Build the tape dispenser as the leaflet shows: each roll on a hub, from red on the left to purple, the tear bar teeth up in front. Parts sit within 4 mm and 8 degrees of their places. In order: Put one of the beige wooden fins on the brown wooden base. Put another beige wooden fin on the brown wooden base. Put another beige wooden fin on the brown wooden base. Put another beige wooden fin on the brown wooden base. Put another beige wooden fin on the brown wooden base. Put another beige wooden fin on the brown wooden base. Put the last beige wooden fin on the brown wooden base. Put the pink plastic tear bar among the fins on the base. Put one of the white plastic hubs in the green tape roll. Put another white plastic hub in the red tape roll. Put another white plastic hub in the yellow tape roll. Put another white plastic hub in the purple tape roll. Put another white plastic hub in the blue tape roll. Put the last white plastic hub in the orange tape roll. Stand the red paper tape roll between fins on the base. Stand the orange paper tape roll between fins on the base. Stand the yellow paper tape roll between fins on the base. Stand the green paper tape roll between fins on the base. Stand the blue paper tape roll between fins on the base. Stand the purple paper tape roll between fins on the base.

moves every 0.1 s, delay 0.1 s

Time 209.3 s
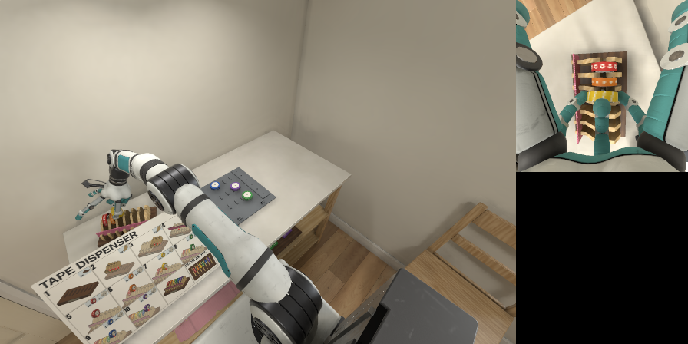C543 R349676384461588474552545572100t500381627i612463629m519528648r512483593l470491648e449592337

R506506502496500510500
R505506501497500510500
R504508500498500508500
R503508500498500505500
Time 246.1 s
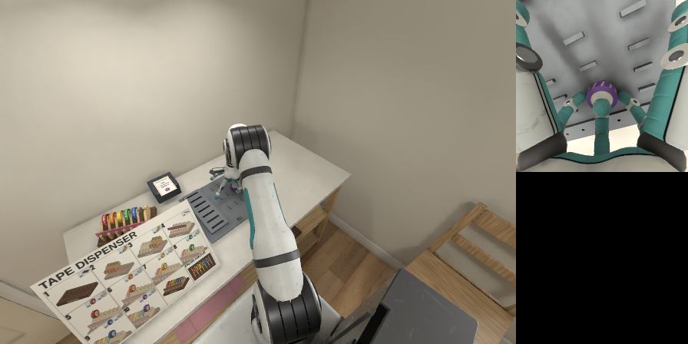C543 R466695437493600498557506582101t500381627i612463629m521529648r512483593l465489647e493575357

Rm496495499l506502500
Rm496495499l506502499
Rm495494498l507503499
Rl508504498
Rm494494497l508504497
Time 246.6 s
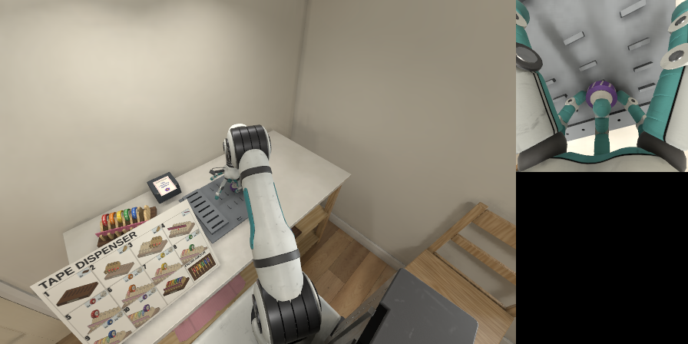C543 R466695437493600498557506582098t500381627i612463629m519525648r512483593l468489648e493575357

Rm493494497l508505497
Rm492495497l508506497
R501497499
R501487499
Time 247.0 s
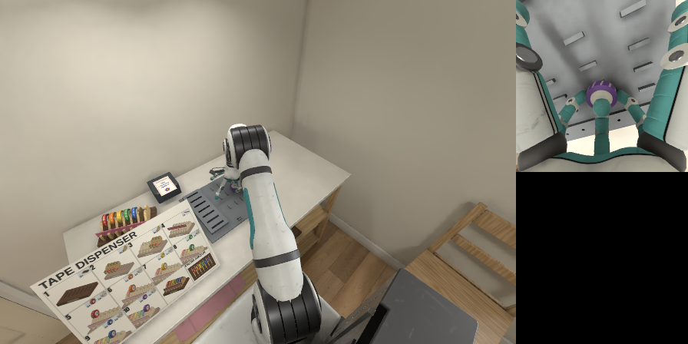C543 R466695437493600498557506582098t500381627i612463629m519525648r512483593l469489648e493575357

R500474499
R497458498
R490450495
R472462486500500499500
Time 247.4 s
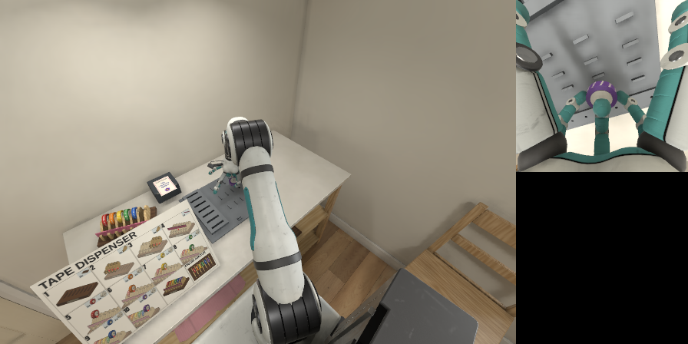C543 R465682436493600498558506582098t500381627i612463629m519526648r512483593l468490648e493570353

R455482476
R446495472500500499500
R445498472
R445499471500500499500
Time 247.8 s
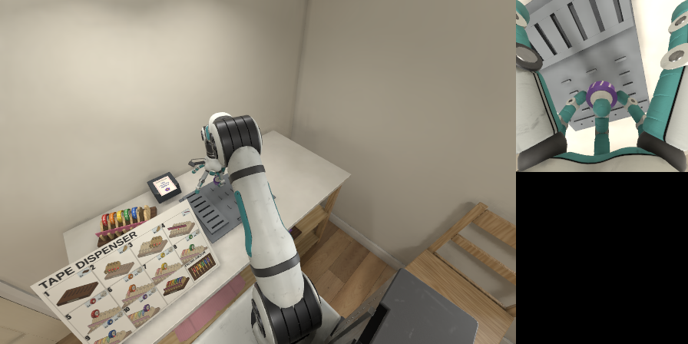C543 R446675427494600498558505582098t500381627i612463629m519526648r512483593l468490648e487564346

R445499471
R444499472
R445499472500500500500
R445499472
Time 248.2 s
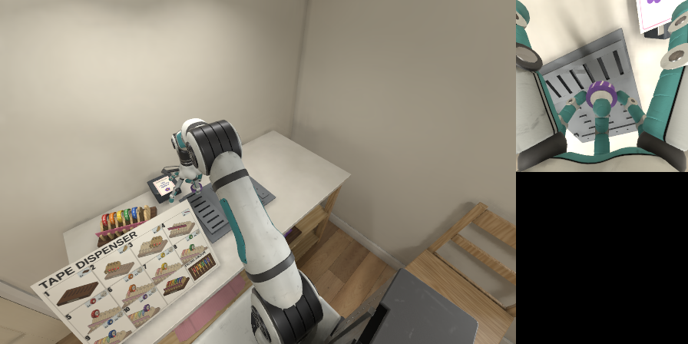C543 R421675415496600498558504581098t500381627i612463629m519526648r512483593l468490648e476565341

R445499472500500500500
R445499472500500499500
R446499472
R447499473
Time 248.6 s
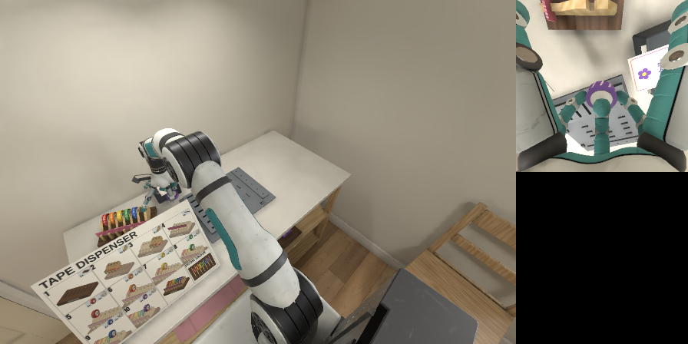C543 R397675403498600499558503581098t500381627i612463629m519526648r512483593l468490648e464569337

R451500475
R464504481501500500500
R479507489
R492504496
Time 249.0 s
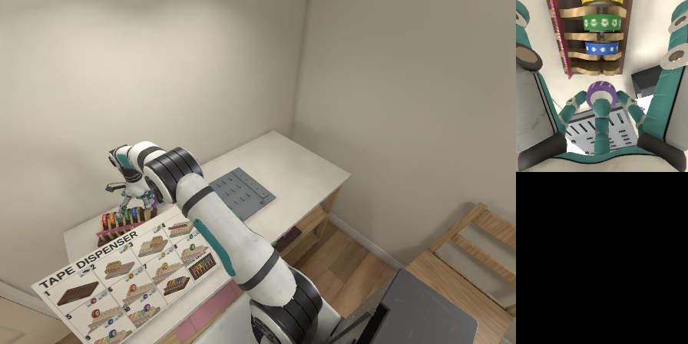C543 R378676394498600499558501581098t500381627i612463629m519526648r512483593l468490648e454577333

R500501499
R502499500
hold
hold
hold
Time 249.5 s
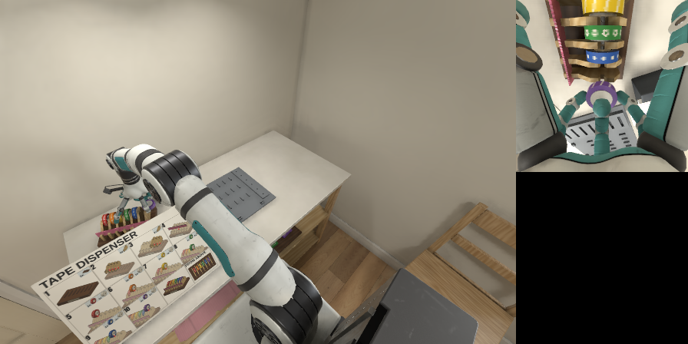C543 R377678393498600499558502581098t500381627i612463629m519526648r512483593l468490648e452579333

hold
R502498501
hold
R502499500
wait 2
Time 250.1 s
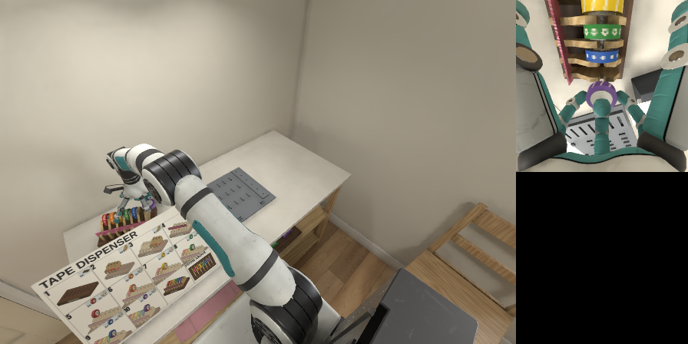C543 R377678393498600499558502581098t500381627i612463629m519526648r512483593l468490648e453579333

R502506500
R502513500499500500500
R502514500
R501512500
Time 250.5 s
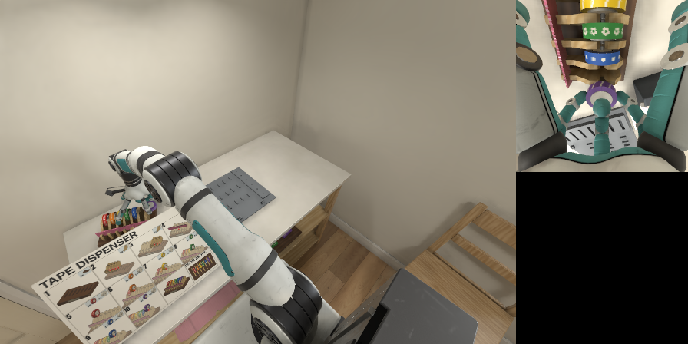C543 R377681394498600499558502581098t500381627i612463629m519526648r512483593l468490648e452580334

R499510499
R497509498
hold
R501499500
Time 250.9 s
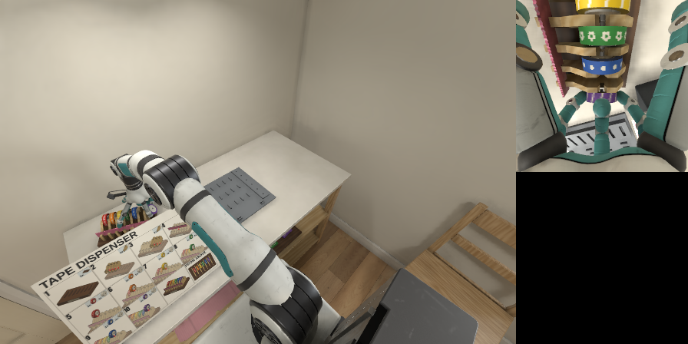C543 R377686393498600498558502581098t500381627i612463629m518526648r512483593l468490648e451583334

R504487501500500501500
R505477501499500502500
R503467501495501508500
R499464500490502514500
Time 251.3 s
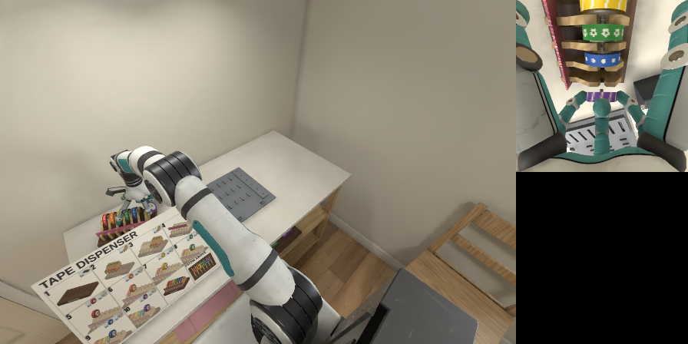C543 R377680393495600497558505581098t500381627i612463629m518526648r512483593l468490648e452580334

R490476498486503519500
R482492496485503521500
R483503496488503518500
R489505497492502513500
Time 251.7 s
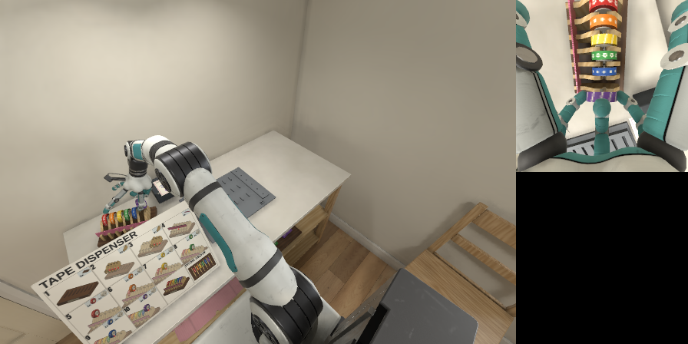C543 R371672392468593480556536575098t500381627i612463629m518526648r512483593l468490648e458576337

R496503498496501507500
R500501499
hold
hold
hold
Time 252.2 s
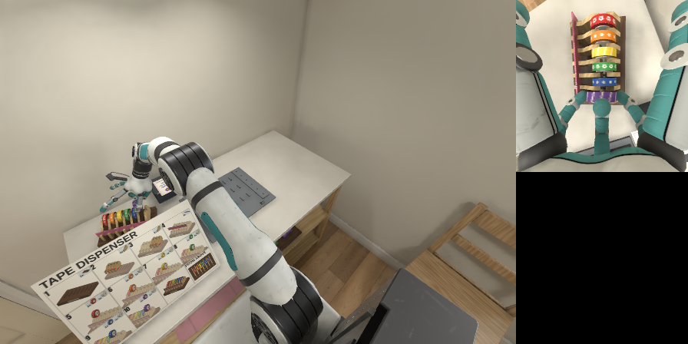C543 R368673391460588475553544572098t500381627i612463629m518526648r512483593l468490648e459577339

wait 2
R502501500499500500500
R503503501
R503505501
R502504500
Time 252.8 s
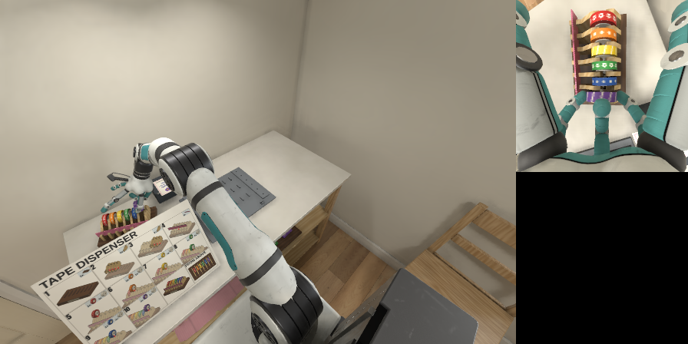C543 R369674391460588475553545572098t500381627i612463629m518526648r512483593l468490648e459578339

R500503499
R499501499
R501503500499500504500
R504505501497500508500
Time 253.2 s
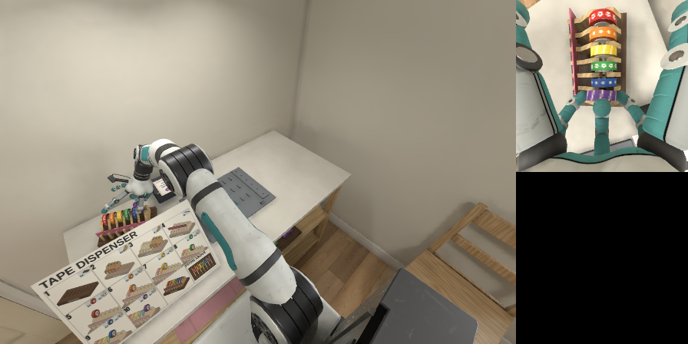C543 R368676391460588474553545572098t500381627i612463629m518526648r512483593l468490648e458579340

R505507501497500509500
R505507501497500509500
R504508501498500507500
R503508501499500505500
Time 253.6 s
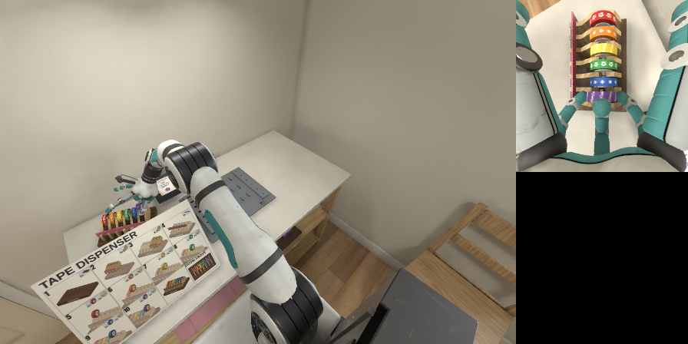C543 R369679391449581471547555570098t500381627i612463629m518526648r512483593l468490648e460580342

R503507500
R503505500
R503504500
R502504500500500499500
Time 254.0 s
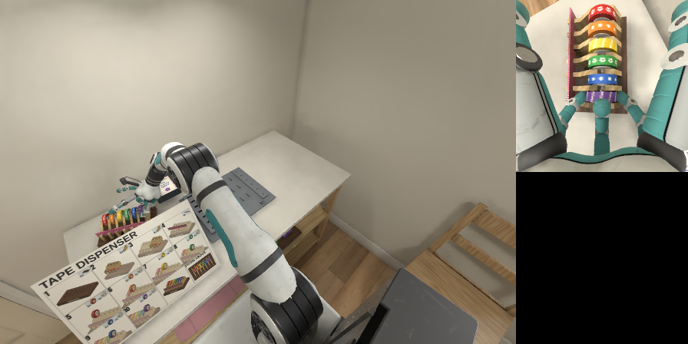C543 R370683392447579470545556569098t500381627i612463629m518526648r512483593l468490648e461581343

R501502500
hold
hold
Rm503504500l495498500
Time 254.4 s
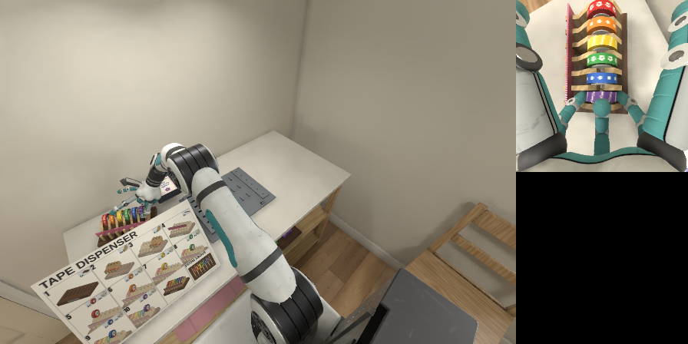C543 R370684392448580470546556569098t500381627i612463629m518526648r512483593l468490648e461582343

Rm502503499l496499499
Rm502503499
Rm503504500l495498500
Rm504505501l496499501
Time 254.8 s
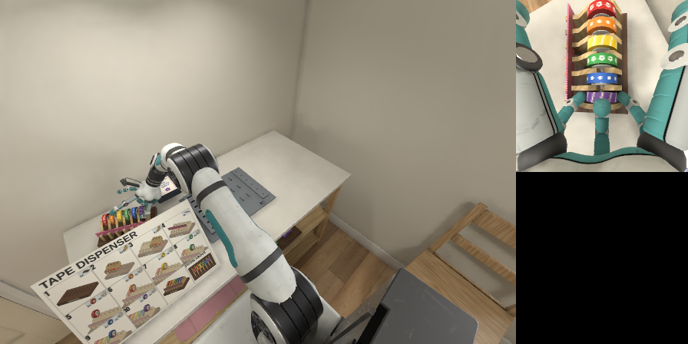C543 R370684392448580470546556569100t500381627i612463629m520529647r512483593l465489647e461582343

Rm503503501l498499501
Rl499500500
Rm500501500
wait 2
R501488500
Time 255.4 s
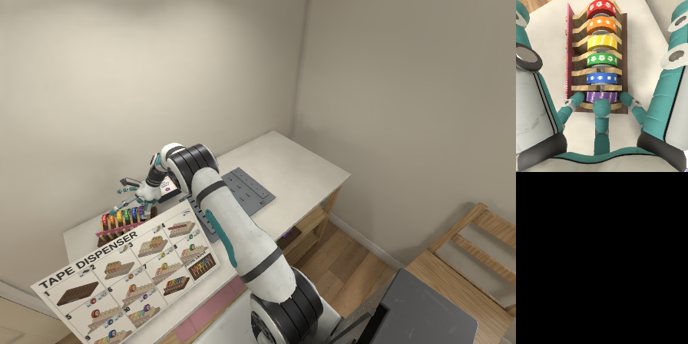C543 R370684392448580470546556569104t500381627i612463629m523533648r512483593l462488648e461582343

R502475499
R502465496
R502461491m501500499l500499499
R502458483
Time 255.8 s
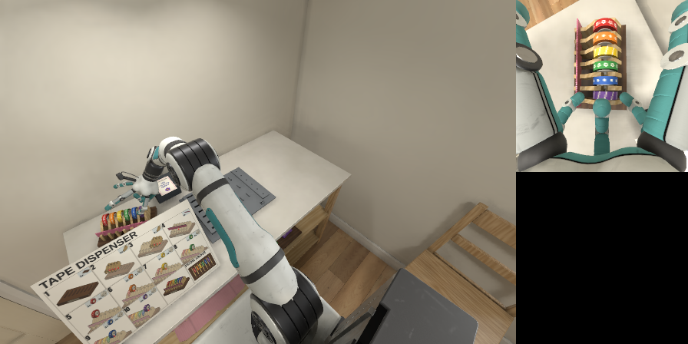C543 R370673390447580471546556569104t500381627i612463629m523533648r512483593l462488648e462577341

R504459477
R504468478
R503479483l499500500
R502489491
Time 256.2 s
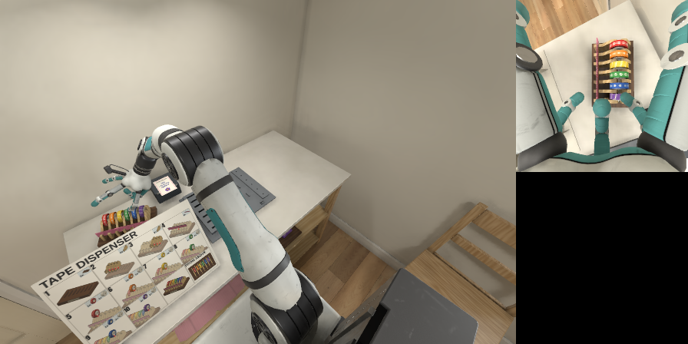C543 R371658382447580471546556569104t500381627i612463629m524533647r512483593l462487647e466564334

hold
hold
R501499500
hold
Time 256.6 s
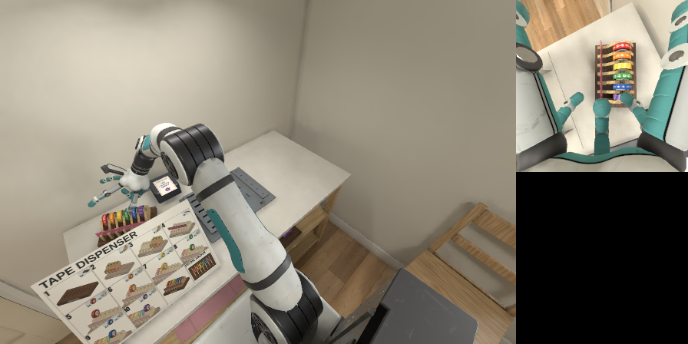C543 R371656380448580470546556569104t500381627i612463629m524533647r512483593l461487647e467562332

hold
hold
hold
hold
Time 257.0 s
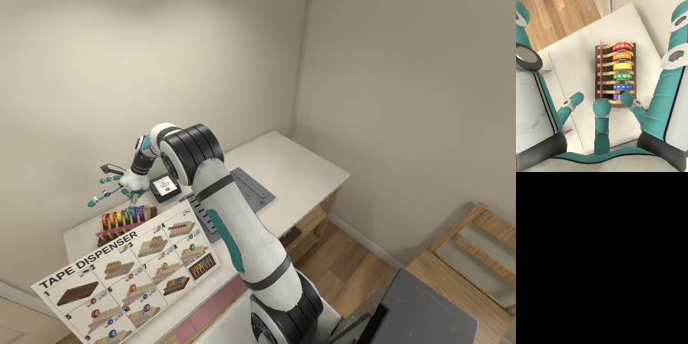C543 R371656380448580470546556569104t500381627i612463629m524533647r512483593l461487647e467562332

hold
hold
hold
hold
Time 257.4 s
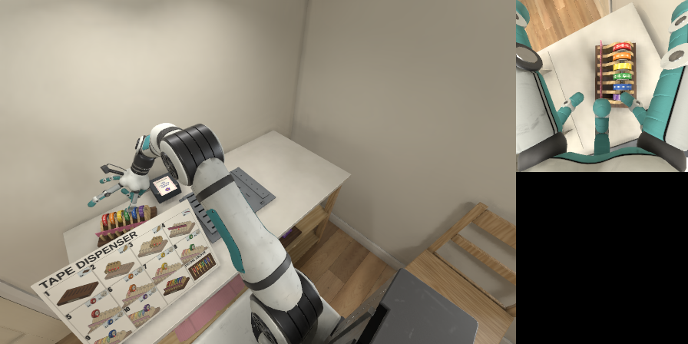C543 R371656380448580470546556569104t500381627i612463629m524533647r512483593l461487647e467562332

done
